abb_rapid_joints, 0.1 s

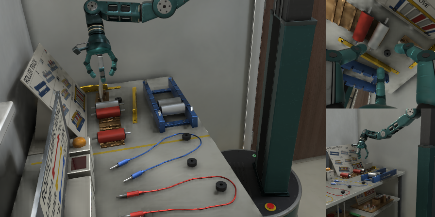R joints -7 52 44 40 -100 87, 610 140 157, 0 0 -100, 27 -96 0, 61, tips 0 -39 153, 34 20 153, -33 19 152. Torso joints 665. Base. Camera 277 1278 603, 8 -88 -46, -100 -7 -5
MoveAbsJ [-7.4,51.7,44.4,40.3,-100.0,87.4], vmax, fine, tool0;
g_MoveTo 60.8;
Set_thumb [0.0,-38.9,152.5];
Set_index [33.8,19.5,152.8];
Set_middle [-33.1,19.1,152.5];
Set_torso [664.8];
Set_base [0.0,0.0,0.0];

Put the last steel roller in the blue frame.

MoveAbsJ [-7.4,51.4,45.5,40.4,-100.6,88.0], vmax, fine, tool0;
g_MoveTo 60.2;
Set_thumb [0.0,-38.7,152.5];
Set_index [33.3,19.5,152.3];
Set_middle [-32.5,19.0,151.9];
Set_torso [652.1];
